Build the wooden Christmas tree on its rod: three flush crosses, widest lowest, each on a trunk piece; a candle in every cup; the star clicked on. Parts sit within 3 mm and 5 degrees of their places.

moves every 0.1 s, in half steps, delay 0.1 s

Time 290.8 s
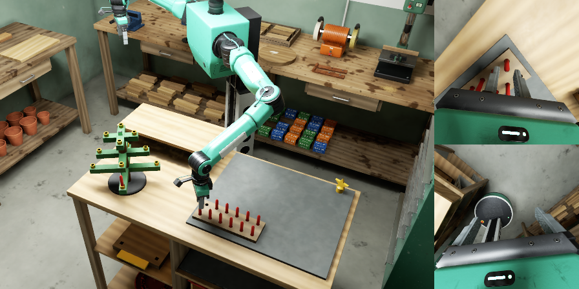C538 R382740772501600500458501591110e394698864 L492810542500600500476500597028e558718597

L503538502
L503532502
L500522503
L500510503
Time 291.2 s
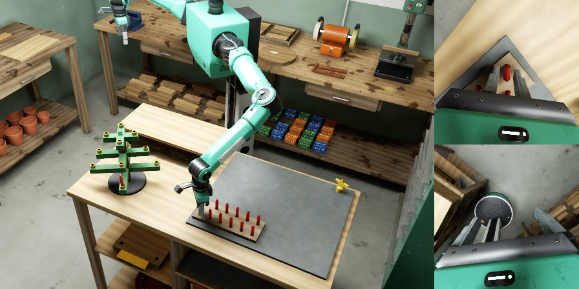C538 R382740772501600500458501591110e394698864 L493817541501600500476500597028e555719597

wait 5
L500496503
hold
L500496503
hold
hold
L500496503500498500472
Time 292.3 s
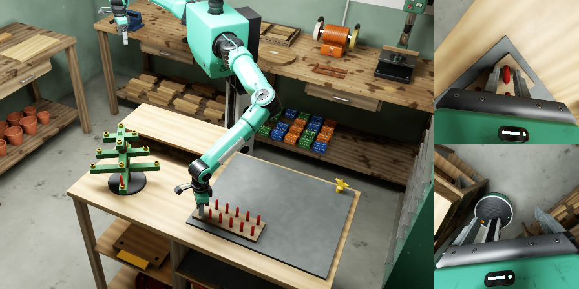C538 R382740772501600500458501591110e394698864 L492817542500600500476500597028e555719597

hold
hold
hold
L502482501
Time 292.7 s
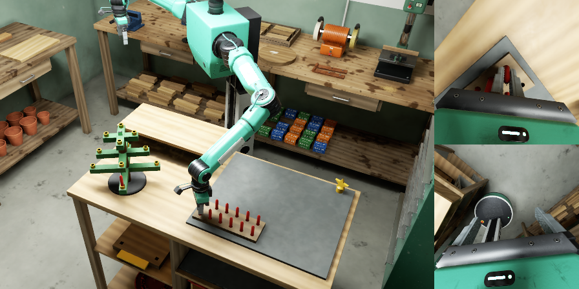C538 R382740772501600500458501591110e394698864 L492817542500600500475500597011e555719597

L502456501
L500426503
L502406504
L495394506
